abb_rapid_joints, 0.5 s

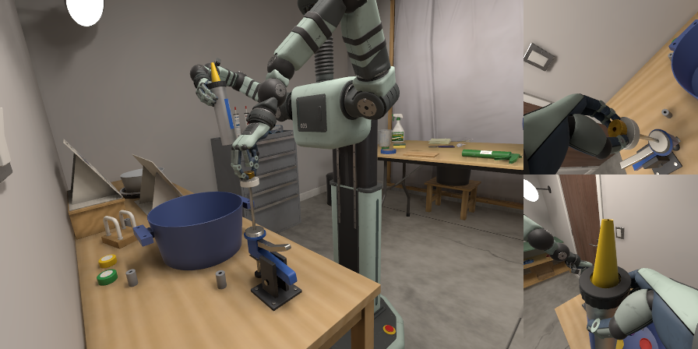R joints 165 62 34 114 17 -49 -13, 402 -152 482, -39 66 -64, 87 50 -1, 46, tips 13 9 104, 17 67 106, 3 68 105, -10 64 102. L joints 151 11 27 120 36 2 13, 503 163 290, -1 1 -100, -98 -20 1, 19, tips 14 -23 104, 20 -55 105, 4 -54 105, -8 -34 49. Torso joints 762. Base. Camera 801 684 433, -53 -82 -24, -82 56 -10
T_ROB_R: MoveAbsJ [165.1,62.1,33.6,113.8,16.6,-48.6,-12.7], vmax, fine, tool0;
T_ROB_R: g_MoveTo 46.0;
T_ROB_R: Set_thumb [12.7,8.8,104.4];
T_ROB_R: Set_index [17.3,67.1,105.5];
T_ROB_R: Set_middle [3.0,67.8,105.4];
T_ROB_R: Set_ring [-10.5,63.9,102.4];
T_ROB_L: MoveAbsJ [150.5,10.8,27.1,120.0,36.3,1.5,12.9], vmax, fine, tool0;
T_ROB_L: g_MoveTo 19.5;
T_ROB_L: Set_thumb [13.7,-22.7,104.0];
T_ROB_L: Set_index [19.9,-55.4,105.2];
T_ROB_L: Set_middle [4.4,-54.1,105.0];
T_ROB_L: Set_ring [-8.3,-34.3,48.8];
Set_torso [761.5];
Set_base [0.0,0.0,0.0];

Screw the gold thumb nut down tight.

T_ROB_R: MoveAbsJ [165.2,62.2,33.5,113.7,16.7,-48.8,-12.8], vmax, fine, tool0;
T_ROB_R: g_MoveTo 31.4;
T_ROB_R: Set_thumb [13.3,31.8,100.5];
T_ROB_R: Set_index [17.4,56.0,104.4];
T_ROB_R: Set_middle [3.5,59.7,103.9];
T_ROB_R: Set_ring [-10.5,60.0,101.3];
T_ROB_L: MoveAbsJ [147.0,30.2,17.5,110.7,4.2,-19.1,-60.4], vmax, fine, tool0;
T_ROB_L: g_MoveTo 4.9;
T_ROB_L: Set_thumb [14.3,-41.5,98.0];
T_ROB_L: Set_index [18.6,-45.7,102.6];
T_ROB_L: Set_middle [4.4,-45.4,101.8];
T_ROB_L: Set_ring [-8.3,-36.0,46.8];
Set_base [0.0,0.1,0.0];
